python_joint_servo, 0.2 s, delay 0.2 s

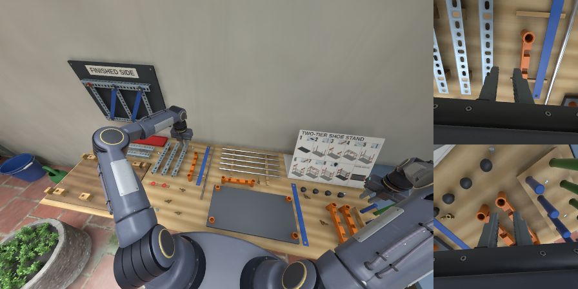R joints 32 39 -18 67 -3 61 -13, 444 -586 960, 0 0 -100, -50 -87 0, 21. L joints 34 56 48 68 -60 77 18, 589 318 961, 0 0 -100, 0 -100 0, 21. Torso joints 580. Base. Camera 54 14 1594, 67 14 -73, 20 -98 0
right.servo_j([0.562, 0.686, -0.307, 1.168, -0.057, 1.058, -0.233])
right.gripper.move(0.021)
left.servo_j([0.586, 0.983, 0.833, 1.179, -1.055, 1.349, 0.306])
left.gripper.move(0.021)
torso.move(0.580)
base.move(0.000, 0.000, 0.000)

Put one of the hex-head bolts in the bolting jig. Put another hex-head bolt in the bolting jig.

right.servo_j([0.562, 0.679, -0.307, 1.176, -0.057, 1.055, -0.235])
left.servo_j([0.591, 0.977, 0.835, 1.188, -1.054, 1.347, 0.308])
base.move(0.056, -0.032, 0.021)
